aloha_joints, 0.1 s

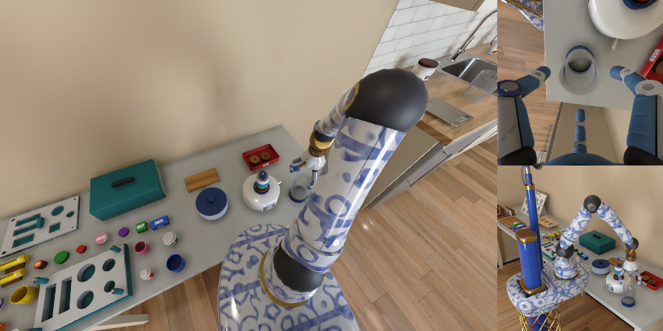R joints 48 25 14 120 -9 36 -17, 374 -231 172, 0 0 -100, 98 -19 0, 100, tips 0 -58 147, 50 29 147, -50 29 147. Torso joints 572. Base. Head -17 53. Camera 11 129 829, 58 -17 -80, -29 -96 0
[0.844, 0.430, 0.241, 2.099, -0.164, 0.627, -0.302, 0.70, 0.000, -0.058, 0.147, 0.050, 0.029, 0.147, -0.050, 0.029, 0.147, 0.572, 0.000, 0.000, 0.000, -0.292, 0.920]

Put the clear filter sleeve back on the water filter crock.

[0.829, 0.463, 0.227, 2.115, -0.178, 0.579, -0.285, 0.70, 0.000, -0.058, 0.147, 0.050, 0.029, 0.147, -0.050, 0.029, 0.147, 0.572, 0.000, 0.000, 0.000, -0.291, 0.920]
